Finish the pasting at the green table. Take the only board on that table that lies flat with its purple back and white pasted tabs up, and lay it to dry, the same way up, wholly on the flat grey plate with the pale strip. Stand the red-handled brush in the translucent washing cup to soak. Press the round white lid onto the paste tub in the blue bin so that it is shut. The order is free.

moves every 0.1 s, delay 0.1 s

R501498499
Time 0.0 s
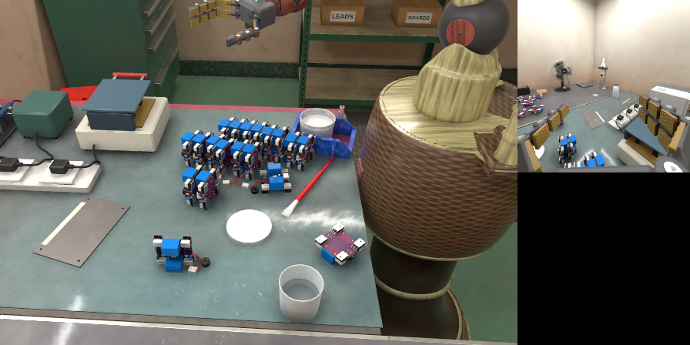C539 R468594496425507435434489575132e556496508

R502501495503498500500
R504507489507495499500
R507514480513492498500
R509521472518488496500
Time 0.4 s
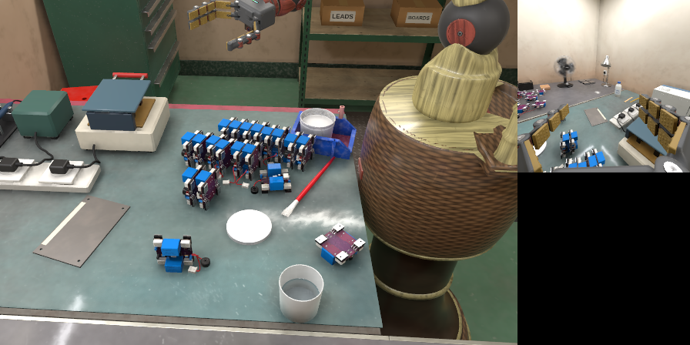C539 R469597493428512432431485571132e556496507

R511526466523485495500
R512530464526483495500
R513532463527482495500
R513533463527482495500
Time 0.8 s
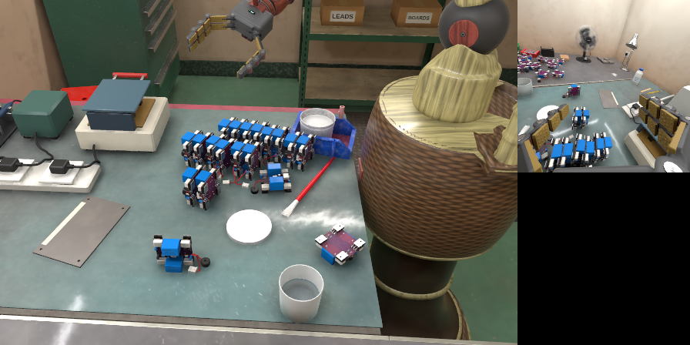C539 R473608480445539427417470547132e556492500

R513533464527482494500
R514533464527482494500
R514534464527482495500
R514535463526481496500
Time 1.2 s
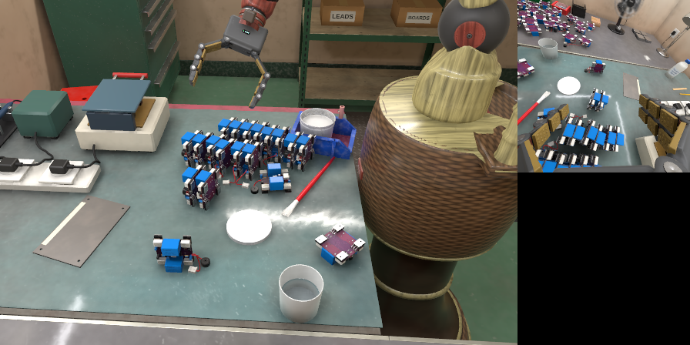C539 R478623465467569436407466512132e554488487

R513536461525480497500
R514538459524479498500
R515540457523478499500
R516541456522477499500
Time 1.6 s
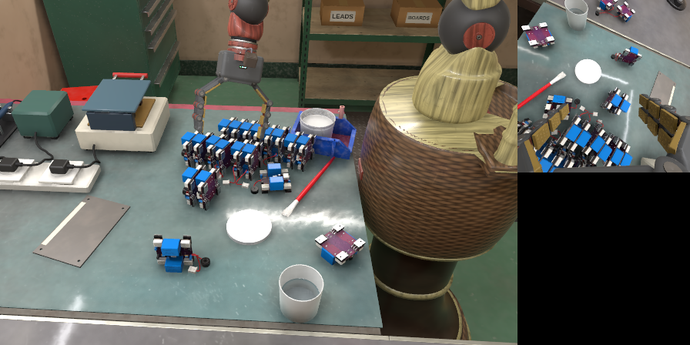C539 R483639449486589457408473473132e549488472

R517540455521477499500
R517538454521477499500
R515531456519479500500
R514523460516482500500
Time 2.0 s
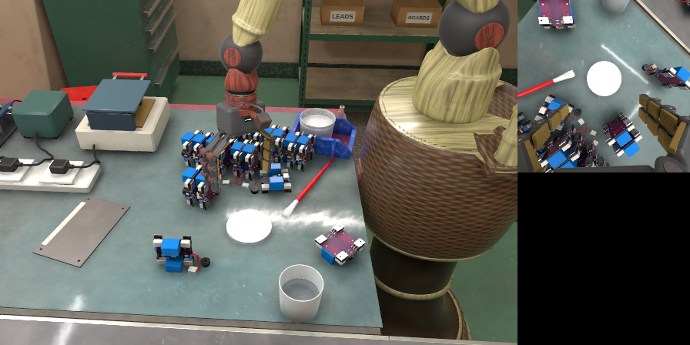C539 R489655430498599483422488438132e539493453

R511514470512486500500
R509508480508490500500
R505503489504495500500
hold
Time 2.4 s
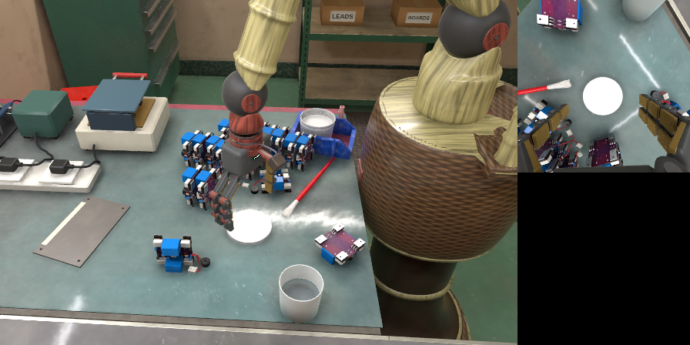C539 R492662418500600499435500424132e536498436

hold
hold
R501499501
hold
R502498501
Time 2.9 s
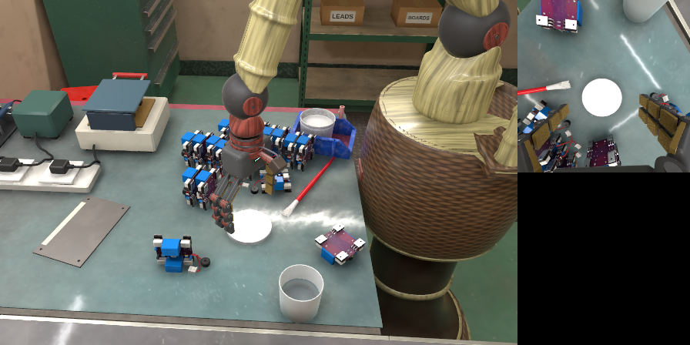C539 R492662417500600500435500424132e536499435

hold
hold
R502498501
hold
R501500501500499500486
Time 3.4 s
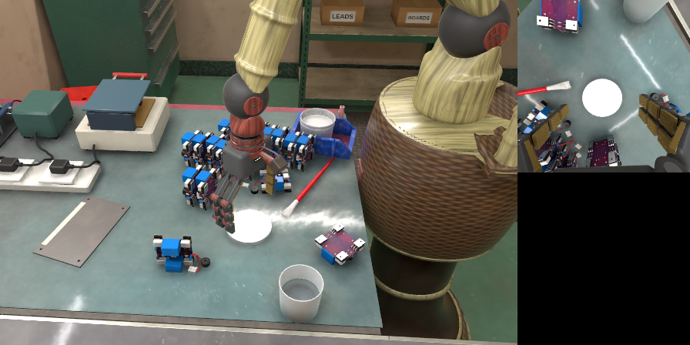C539 R493662417500600500435500424132e536498435

R501508503
R501516504
R501522505
R500521504500500501500
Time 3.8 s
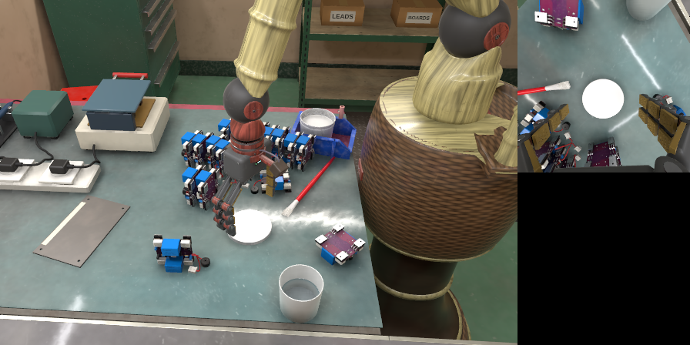C539 R493665418501600500436500423132e534501434

R501519503
R501513502
R502507501
hold
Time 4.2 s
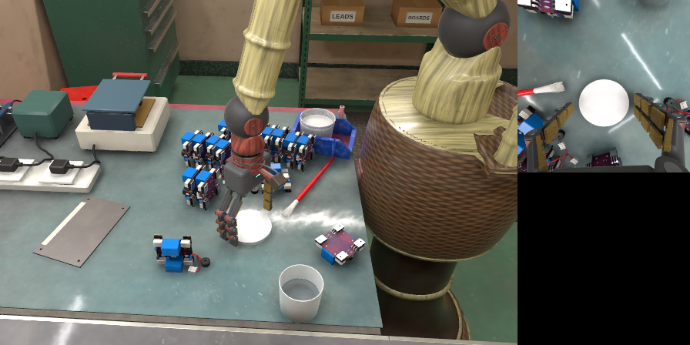C539 R493674419500600500436500423118e529507433

R501498501
R501498501500500500473
hold
hold
hold
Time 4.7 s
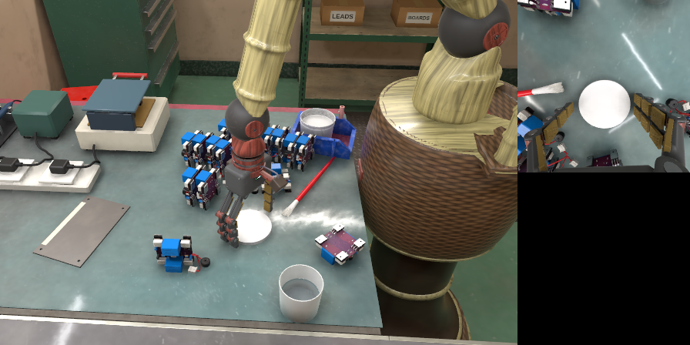C539 R493674419500600500436500423118e529507433

hold
R501498501
hold
hold
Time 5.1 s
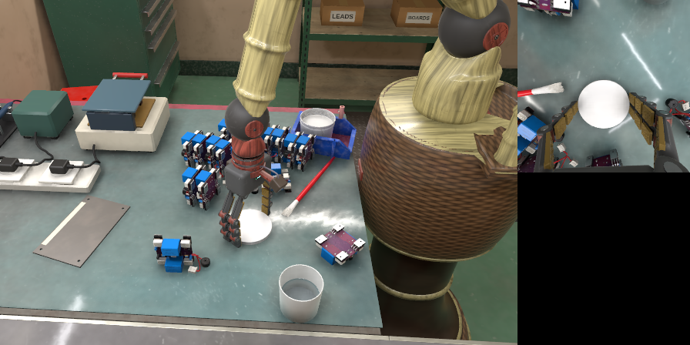C539 R493674419500600500436500423101e529507433

hold
hold
R501497501
R501490501
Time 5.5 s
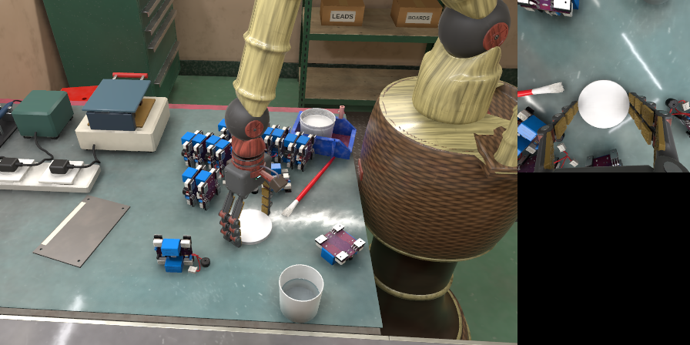C539 R493674419500600500436500423101e529507433

R501481501
R501472501
R501470501
R500474500
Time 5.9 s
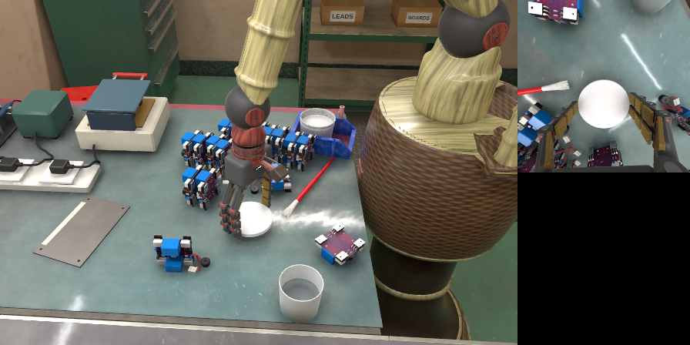C539 R493667419500600500436500423101e532503434

R501482500
R501490501
hold
hold
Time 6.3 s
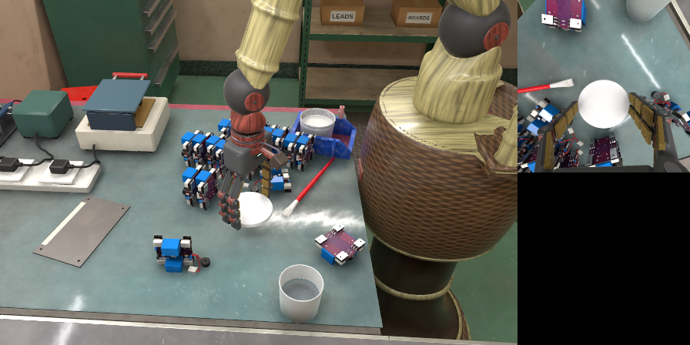C539 R493660419500600500436500423101e537497436

hold
R502489503500497500500
R504479506500494500500
R508468515500489501500
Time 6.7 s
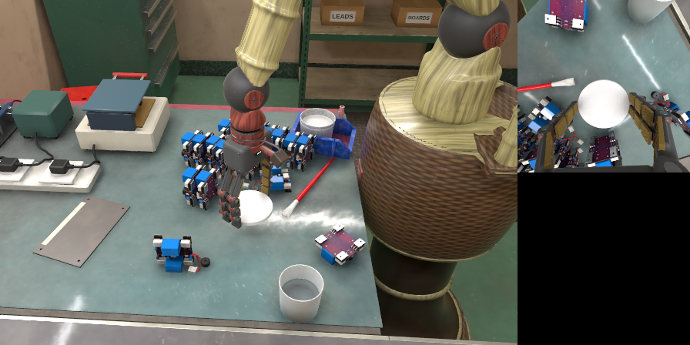C539 R493658419500600500438500422101e538497436

R513466525500485500500
R520473540500482500500
R525485552500480499500
R529494559500480499500
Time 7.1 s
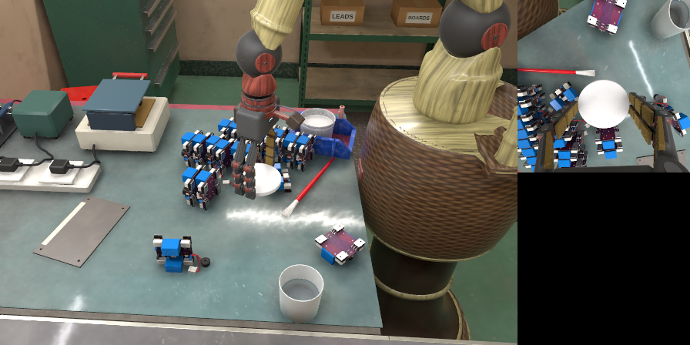C539 R499647431499600499456499410101e548487444

R529497561501480500500
R531498561502481500500
R531498560502481500500e510493529
R531498560501480500500e509494530
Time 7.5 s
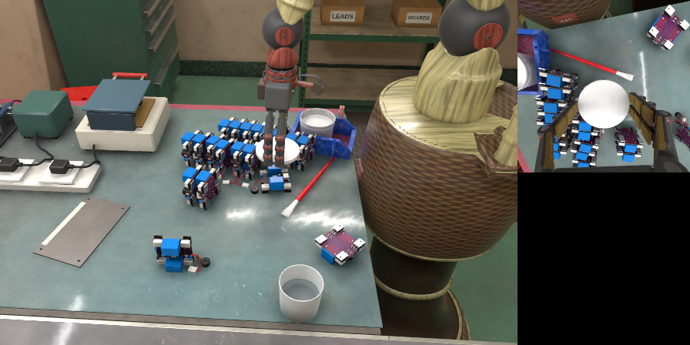C539 R511646455499600499483499401101e555482457

R530498561501480500500e510495531
R530498561501481500500e513497531
R529497560502481500500e514498529
R527496553502483499500e512499526
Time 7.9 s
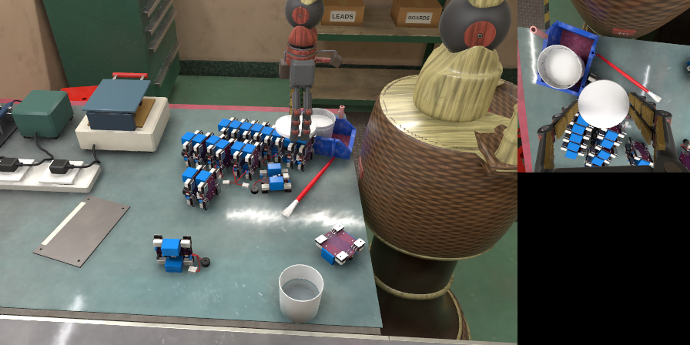C539 R523645479499600498511498401101e561479470

R523496545502486499500e510499521
R517497533502489499500e507500515
R512498522502493499500e504501510
R506498511501497499500e501501505
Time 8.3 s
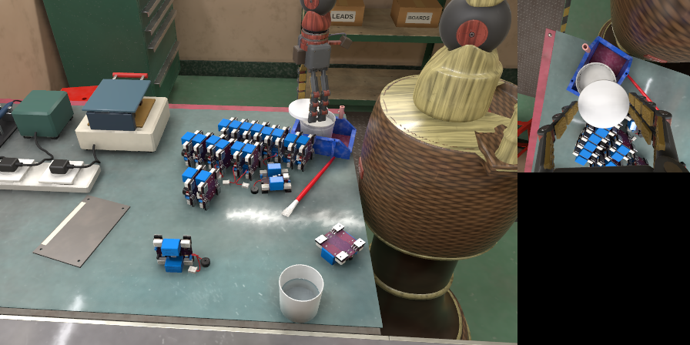C539 R531644496499600499530499404101e567478480

R502498504e498501503
Re497501501
hold
hold
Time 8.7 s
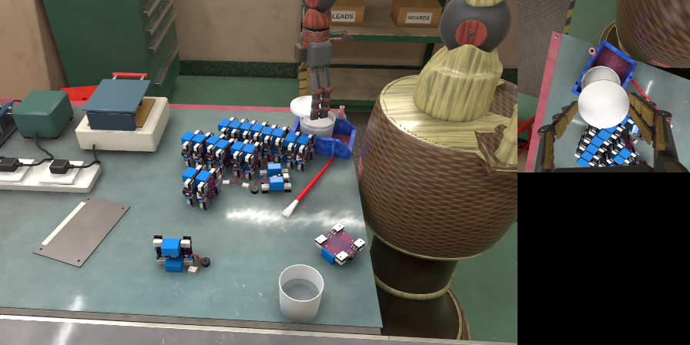C539 R532644498500600499531499405101e567478481

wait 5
R506503502
R512508505500499501500
R516512507
R516513508
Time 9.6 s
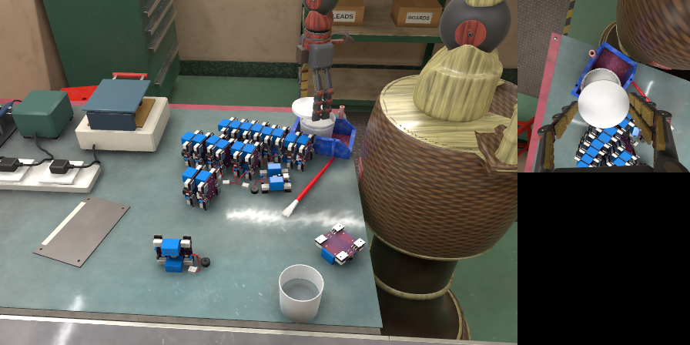C539 R534646499500600499531499405101e567479482

R512512506501500500500
R507511503e493510506
R502509501e492509504
R501509500e491509505
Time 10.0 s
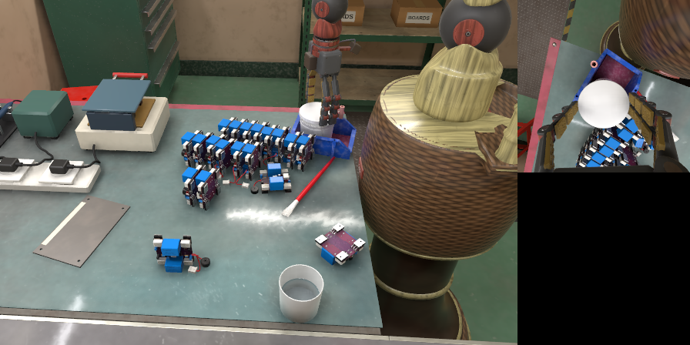C539 R538651501499600500532500405101e565482486

R501504500e493505504
Re496503502
hold
hold
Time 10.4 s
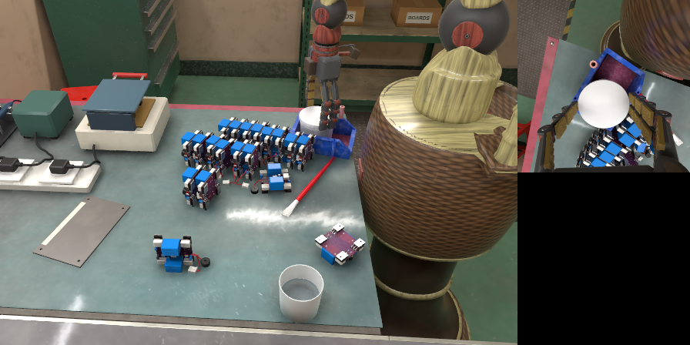C539 R538654501500600500532500405101e563484487

R501499499500500500511
hold
hold
hold
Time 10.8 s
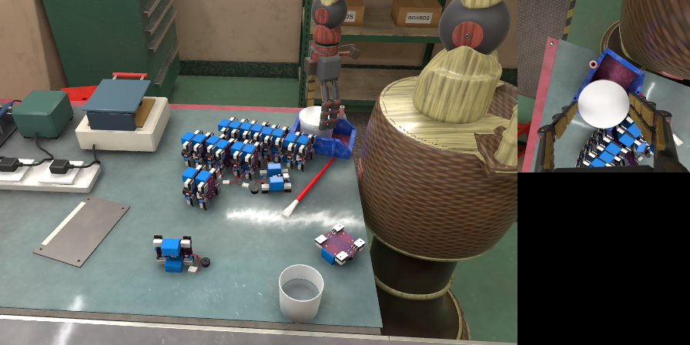C539 R539654501500600500532500405101e562484487

hold
hold
R500497500
R500492500
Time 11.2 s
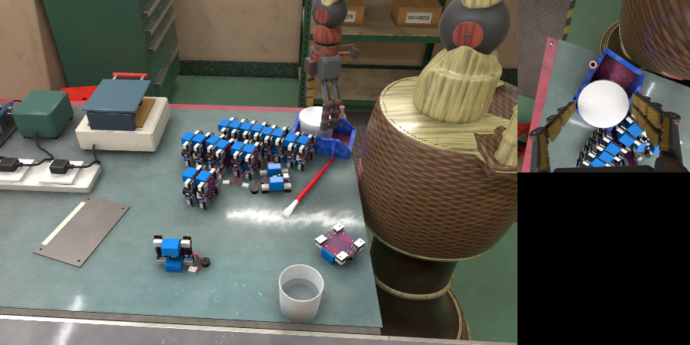C539 R539654501500600500532500405112e562484487

R501487500
R501486500
R501488500
R501492500
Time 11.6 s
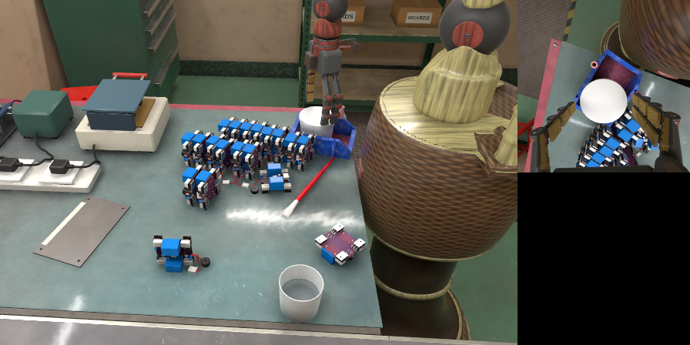C539 R539650501500600500532500405112e566482485

hold
hold
R501499500500500500460
R501499500500500500460
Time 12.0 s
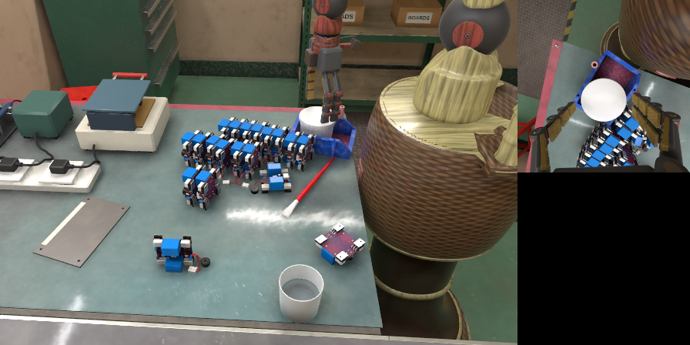C539 R539649501500600500532500405112e568480484

R501499500500500500460
hold
R501499499500500500462
hold
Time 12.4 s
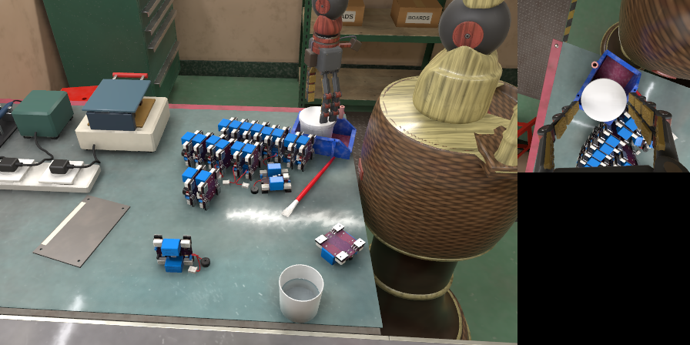C539 R539649501500600500532500405097e567481484

hold
R501498500
hold
hold
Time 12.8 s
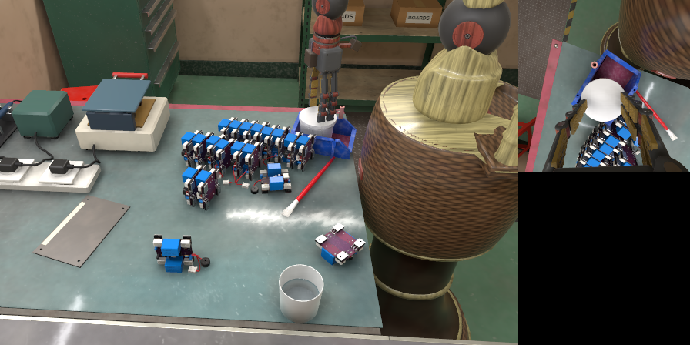C539 R539649501500600500532500405070e567481484

R501499500
R501502500
R501506500
R501509500
R500509500
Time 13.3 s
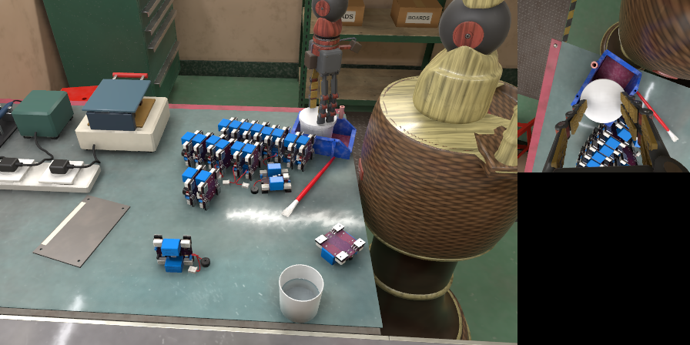C539 R539651501500600500532500405070e566481485

R500509500
R500511499
R500512500
R500513500500500500496
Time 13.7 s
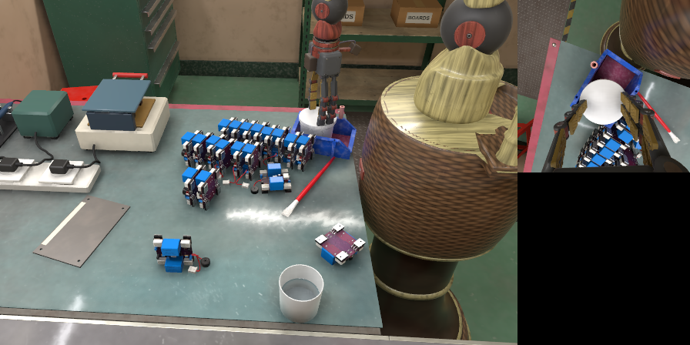C539 R539652501500600500532500405073e564483486

hold
R501513499501500500504
hold
hold
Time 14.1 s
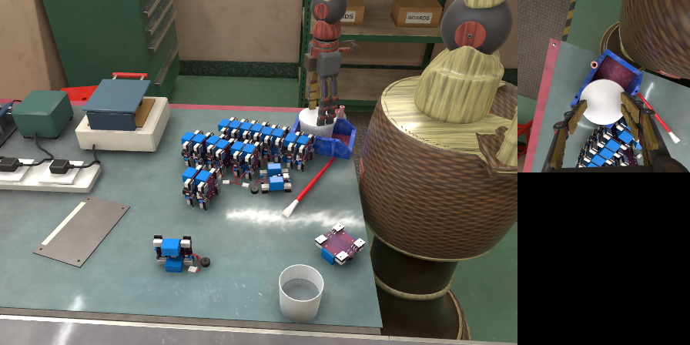C539 R539652501500600500532500405072e564483487

hold
R500513500500500501507
hold
R500513500500500500500
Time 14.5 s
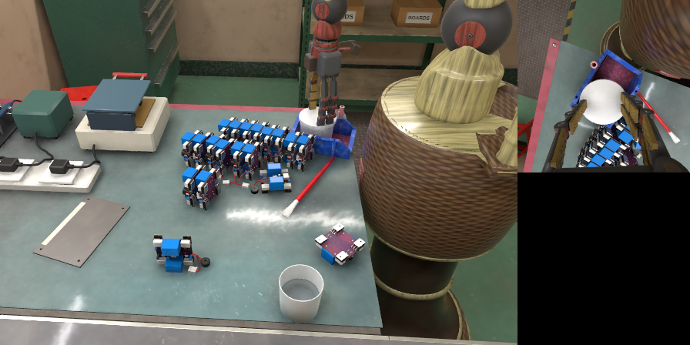C539 R539652501500600500532500405072e564483486

hold
hold
R501503499501500501510
R500493498501499501507
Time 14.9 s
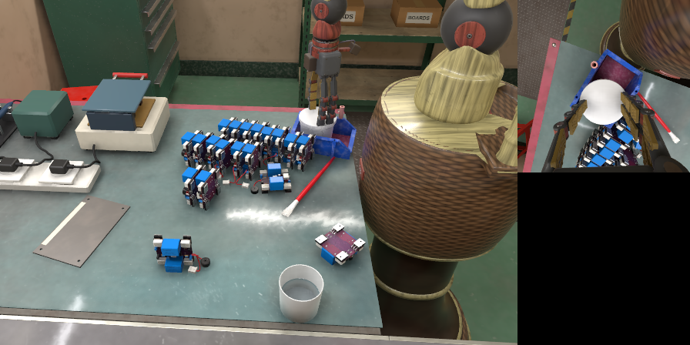C539 R539652501500600500532499405075e564483487

R499480490500497501500
R497472478499493501500
R490482463499487502500
R480496452498482503500
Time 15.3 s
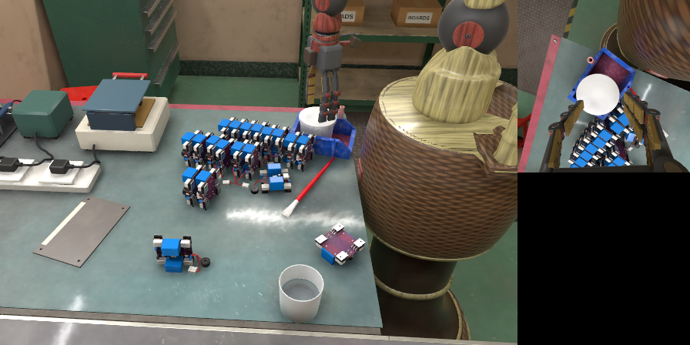C539 R537645496499600499538500408082e570479481

R475505446497478503500
R477505445497477503460
R492505444497478503460
R506505444496479503461
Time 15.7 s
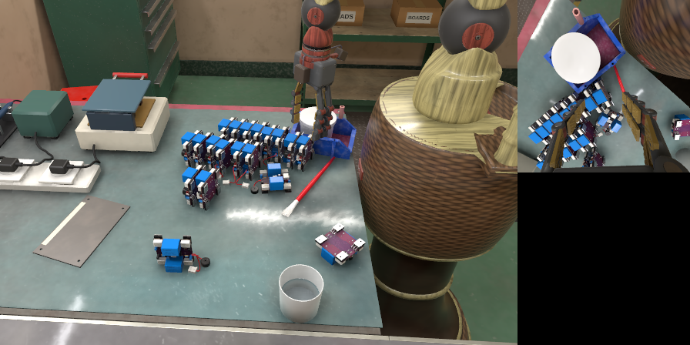C539 R528647474497600497564500423074e566479471

R509506450496482503500
R502507459497485503500
R497506470497489502500
R495504481498492501500
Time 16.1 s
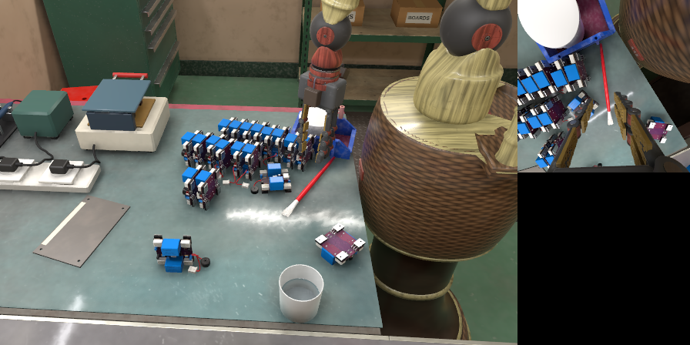C539 R530650455494600493580501440040e566481462

R498501491
R500499497
hold
hold
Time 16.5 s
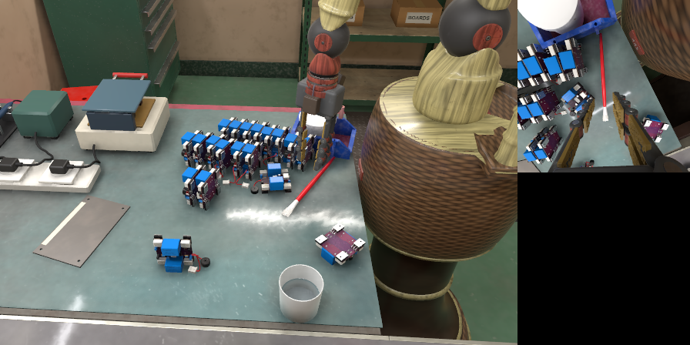C539 R529651451494600492583500444038e566483459

hold
hold
R500499501
R500499502
hold
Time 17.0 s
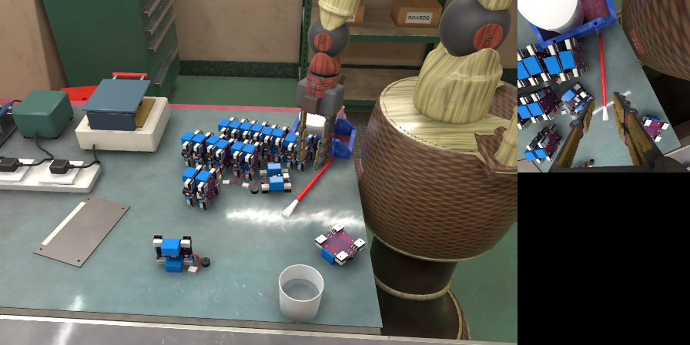C539 R528651451494599492583500444038e566483459

hold
hold
R501508501499500500490
R501518501
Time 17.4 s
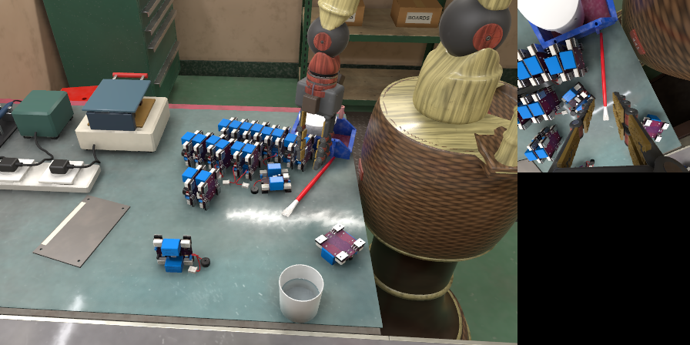C539 R528651451494599492583500444038e566483459

R501529501500499500500
R501534501500499501500
R502533501500499501500
R502526501
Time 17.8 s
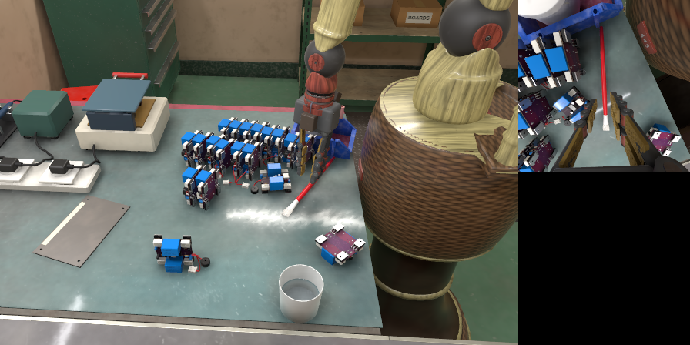C539 R528664452495599491583500445028e561493459

R501519501
R501514501
R501507501
hold
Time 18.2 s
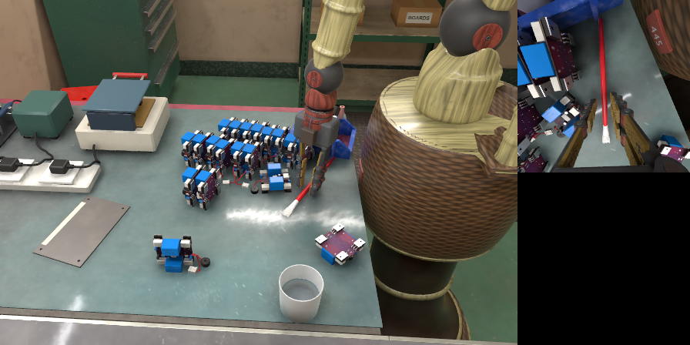C539 R529672452494599491584500445028e560502459

hold
R501500500500500500472
hold
hold
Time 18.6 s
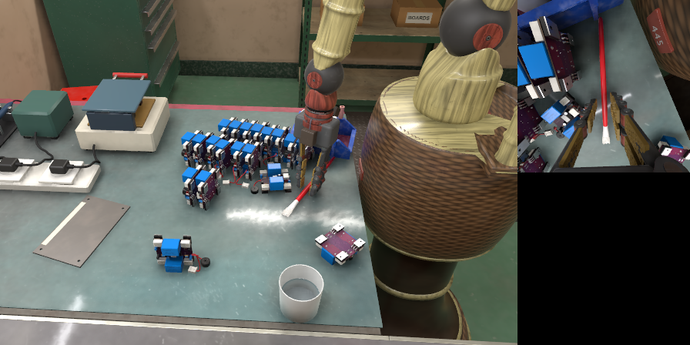C539 R529672452495599491584500445028e560503459

hold
hold
hold
hold
